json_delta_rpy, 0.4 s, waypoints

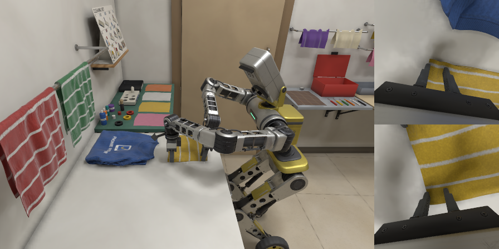R 380 113 795, 17 0 -98, -2 -100 0, 34. L 538 118 794, 0 0 -100, -3 -100 0, 32. Base. Camera 532 1110 1526, -6 -88 -48, -100 6 2

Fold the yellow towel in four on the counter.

{"right": {"position": {"x": 0.4, "y": -3.4, "z": -3.9}, "rotation": {"roll": -0.2, "pitch": -0.3, "yaw": 0.0}, "grip": 0.24}, "left": {"position": {"x": 0.5, "y": -2.7, "z": -4.0}, "rotation": {"roll": 0.1, "pitch": 0.5, "yaw": 0.0}, "grip": 0.24}, "base": {"forward": 0.1, "left": 0.0, "turn_left": 0.0}}
